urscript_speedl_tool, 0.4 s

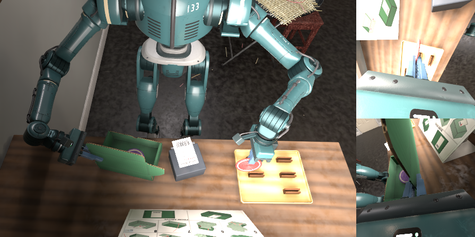R -237 792 306, 80 59 -12, -15 1 -99, 7. L 283 746 287, -1 98 -19, 5 19 98, 4. Base. Camera 939, 4 86 51, 100 -5 0

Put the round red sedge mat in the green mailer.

speedl(in_tool([0.000, 0.000, 0.000, 0.00, 0.00, 0.00]), a=5) # right
rq_move(255) # right
speedl(in_tool([0.228, 0.057, 0.004, 0.34, 0.03, 0.08]), a=5) # left
rq_move(255) # left
set_base([0.000, 0.000, 0.000])
